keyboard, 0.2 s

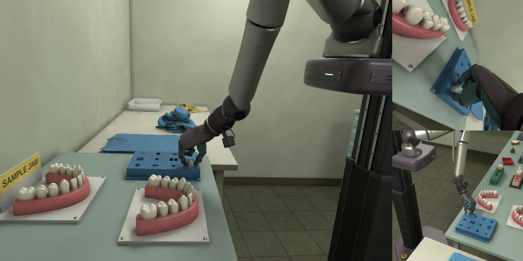R -4 306 803, -3 90 44, -100 -1 -5, 6, tips 15 32 124, 15 62 126, 7 43 75, -10 41 66, -22 39 60. Base. Camera 352, 1 24 97, 100 -4 0

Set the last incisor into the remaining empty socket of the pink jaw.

> r10 x3 thumb -1 -3 0 index 0 -2 0
